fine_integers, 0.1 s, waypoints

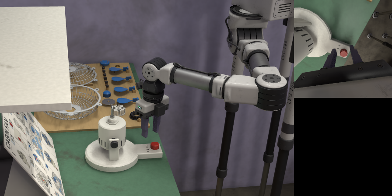R 620 17 76, 3 0 -100, -97 -25 -2, 41. Base. Camera 1358 1205 930, -46 -76 -46, -86 50 4
61988,1697,7649,-24689,19207,-353,4090,0,0,0

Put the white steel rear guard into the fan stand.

62358,-1500,7898,-23885,19756,-516,3861,-21,30,0
